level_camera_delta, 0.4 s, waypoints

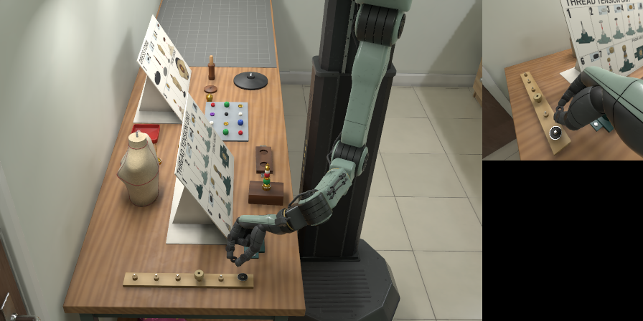R 2 1097 1011, -47 79 -40, -65 0 76, 5, tips 19 39 148, 21 72 150, 9 54 76, -14 52 68. Base. Camera 1163, 1 61 80, 100 -2 0

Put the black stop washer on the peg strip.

R480508482500500500495t501509498i501492498m500500500r500499500 B500500500
